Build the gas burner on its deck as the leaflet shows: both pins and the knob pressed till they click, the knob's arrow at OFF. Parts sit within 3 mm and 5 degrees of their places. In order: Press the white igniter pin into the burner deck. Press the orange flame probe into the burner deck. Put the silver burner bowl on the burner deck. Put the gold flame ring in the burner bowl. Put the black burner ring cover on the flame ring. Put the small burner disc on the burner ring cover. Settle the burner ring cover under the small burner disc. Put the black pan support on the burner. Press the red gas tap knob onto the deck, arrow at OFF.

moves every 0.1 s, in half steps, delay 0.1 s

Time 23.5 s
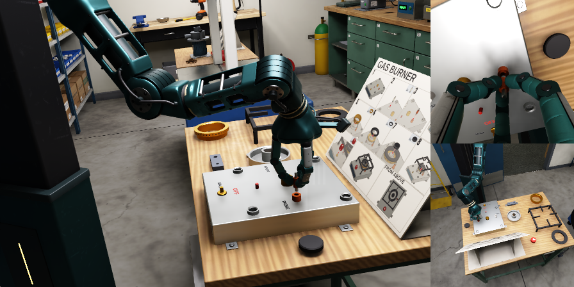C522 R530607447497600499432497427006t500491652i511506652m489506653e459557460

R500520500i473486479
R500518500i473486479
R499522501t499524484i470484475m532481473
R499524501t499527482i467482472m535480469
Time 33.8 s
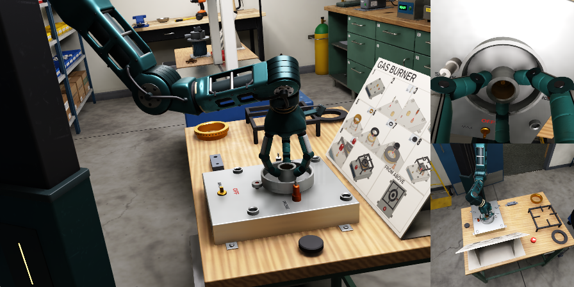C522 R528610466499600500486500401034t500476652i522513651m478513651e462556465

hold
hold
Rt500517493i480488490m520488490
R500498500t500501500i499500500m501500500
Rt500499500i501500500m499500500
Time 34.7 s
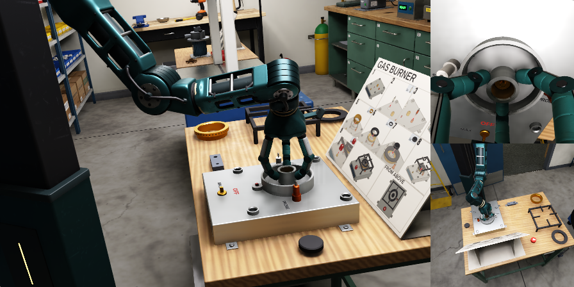C522 R528611466500600500486500401039t500473652i525514652m475514652e462556465

R493454510502500496500t500486500i511506500m491505501
R477452534506500483500t500482500i517510500m486508501
R459462559508500471500t500482500i516509500m484509500
R446474574510500464500t500484500i515509500m483510500
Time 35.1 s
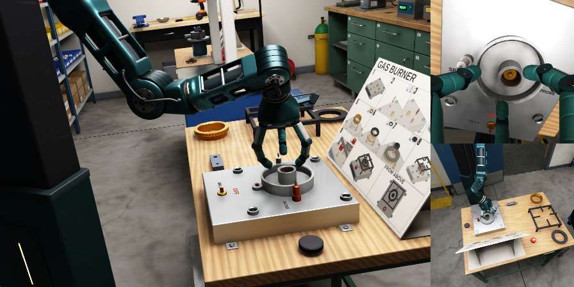C522 R525603470508600503486504401067t500457652i537521652m465520652e458559467

R443482580512500462500t500484500i514508500m483510500
R444492581514500462500t500483500i515509500m483510500
R447498581514500462500t500483500i516509500m484509500
R448502586516500464500t500486501i514508500m486508500
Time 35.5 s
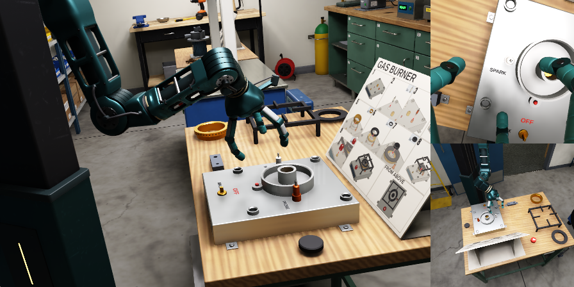C522 R515599487534593510488515402112t500436652i555532652m444532653e435569474

R447504590517500465500t500489500
R448508594520498465500
R448512597523496468500
R452516598524496478500t500499500
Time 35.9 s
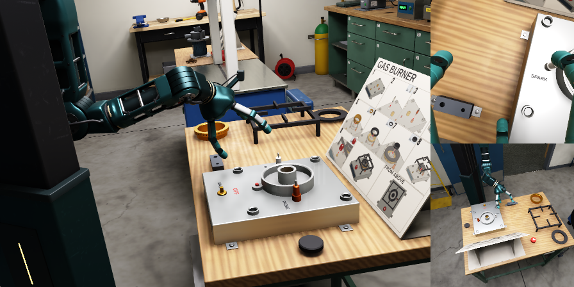C522 R505600507556580521495529404138t500422653i566538652m433539653e409571478

R459522600525494488500t500501500
R464524603523492501500t500501500
R467524603518492514500
R468522608508494523500
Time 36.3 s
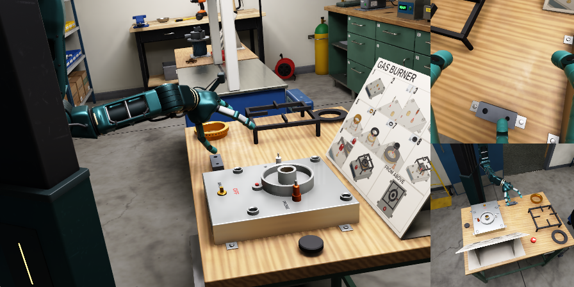C522 R496604528559573535500544410138t500423652i566538652m433539653e399569473

R471520608499494528500
R473518609489496532500
R474516608482498533500
R476512607479498533500
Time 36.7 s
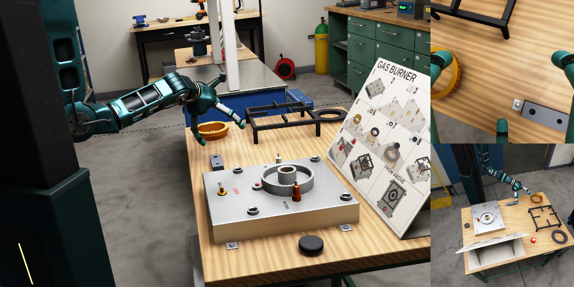C522 R490609550542584534494540408138t500423652i566538652m433539653e410571474

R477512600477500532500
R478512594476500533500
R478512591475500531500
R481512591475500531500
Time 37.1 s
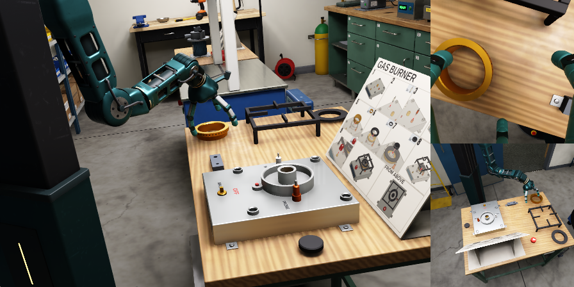C522 R485612571521596518487521403138t500423652i566538652m433539653e426569490

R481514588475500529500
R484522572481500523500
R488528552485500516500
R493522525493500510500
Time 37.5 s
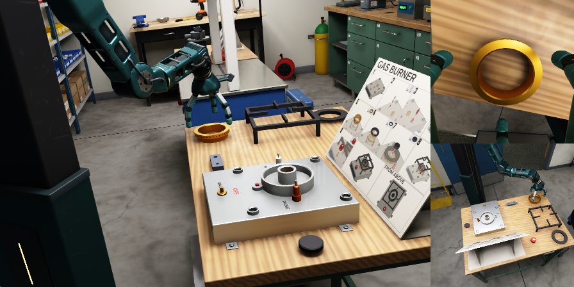C522 R481616587502600502484502401138t500423652i566538652m433539653e439560512

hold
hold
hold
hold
